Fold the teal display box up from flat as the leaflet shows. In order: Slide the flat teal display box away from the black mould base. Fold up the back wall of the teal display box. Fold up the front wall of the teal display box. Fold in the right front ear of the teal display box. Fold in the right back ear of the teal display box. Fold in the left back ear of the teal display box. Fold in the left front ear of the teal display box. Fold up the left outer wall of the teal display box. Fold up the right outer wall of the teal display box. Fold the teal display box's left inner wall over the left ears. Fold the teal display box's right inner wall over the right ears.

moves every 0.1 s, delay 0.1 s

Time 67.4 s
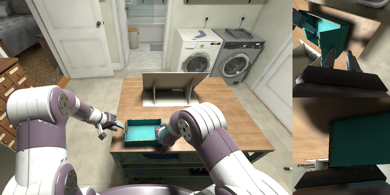C544 R527675360503575566400508496015e534568296 L468657351546586523413548496036e448553296

L521511500497502506500
L514517501497502508500
L509522505499500512500
L505522509501499514500
L503517510504499513500
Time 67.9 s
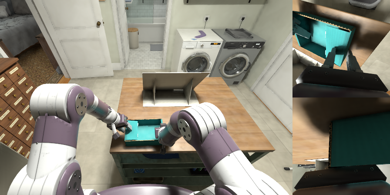C544 R527675360503575566400508496015e534568296 L475666353530593520405532496036e456556302

L501511508505499510500
L499509506506499509500
L499509506506498509500
L499510507508498511500
L499510507511498514500
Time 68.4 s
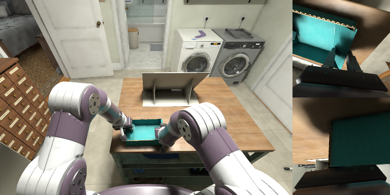C544 R527675360504575566400508497015e534568296 L476671357513594531401515496037e462557304

L498508504514499515500
L497505501515499514500
L496503499514500511500
L496502499513500509500
L497502499512501506500
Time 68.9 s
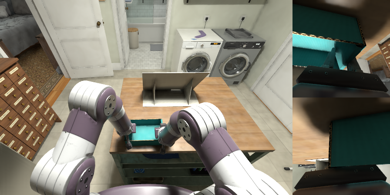C544 R527675360504575566400508497015e534568296 L475673358493584554400494496036e471559306

L498501499511501504500
L499500500507500502500
L499500500
hold
hold
L495500500500500500464
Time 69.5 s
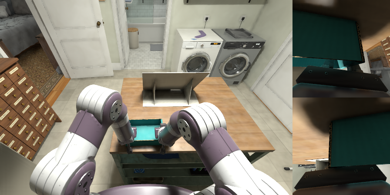C544 R527675360504575566400508497015e534568296 L474673358490578562400491495036e473561305

L492499500
L493499500
L494500500500500501500
hold
hold
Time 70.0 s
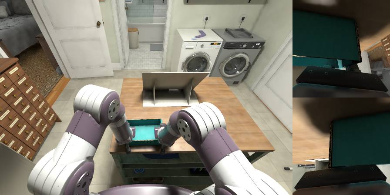C544 R527675360503575566400508496015e534568296 L473673358494577563400494497016e471561305

hold
hold
hold
R502506500502501499500
hold
hold
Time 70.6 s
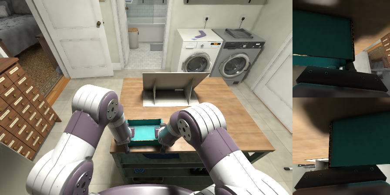C544 R527675360503575566400507497015e534568296 L472673358493578563400493497014e471561305

L500504500501499503505
R503507500 L499507500503499503500
R503508500502500498500 L499510500504499502500
R503509500 L500512500503500501505
L499513499
R503510500502499499500 L499513500501499502500
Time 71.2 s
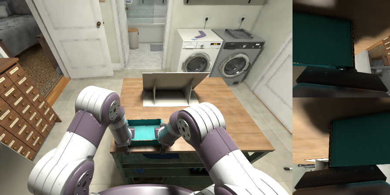C544 R527675360504575566400508496015e534568297 L472674359492575566400493497016e472563307

hold
hold
hold
hold
R503503499502499499530 L499504500502499502530
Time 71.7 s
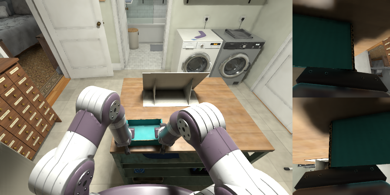C544 R527675360503575566400508496015e534568297 L472675359492576565400493496015e472563308

R503495499 L499495500
R502480498500500499500 L500480499501499502500
R500466497499500499500 L500466498499499501500
R499459495497500499500 L500459495497499501500
R501460496495500500500 L498460495496500501500
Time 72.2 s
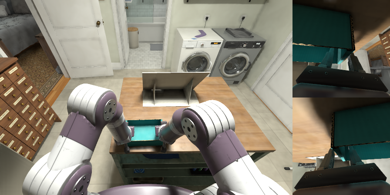C544 R527666358504577564400509496045e536558290 L472665357491577563400491496045e469553297

R511466498494500500500 L489466497495500500500
R524472501495501500500 L477472499494500499500
R537480503495501500500 L464480500494499500500
R542488504495501499500 L458487499495499500500
R530494502496500499500 L470494499
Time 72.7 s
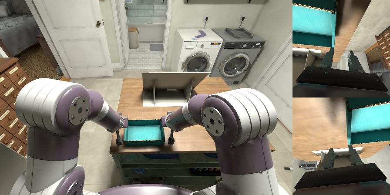C544 R538651358504582557400508496045e544546286 L461651356490583555400491496045e458543288

R512498500
L498500499
hold
hold
hold
hold
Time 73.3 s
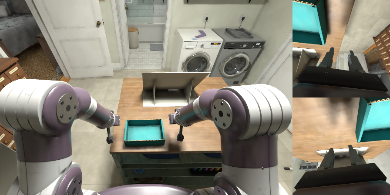C544 R543650359505584554401509496045e545545287 L455650356490584554400491496045e457543287

R501500498 L499500499
hold
R500499499
hold
hold
hold
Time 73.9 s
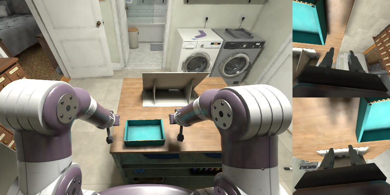C544 R544650359505584554400509496045e545545286 L455650356490584554400491496045e457543287

hold
hold
hold
hold
hold
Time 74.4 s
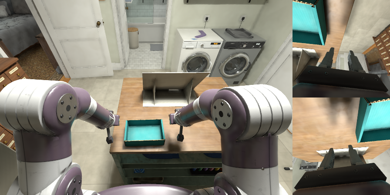C544 R544650359505584554400509496045e545545286 L455650356490584554400491496045e457543287

hold
hold
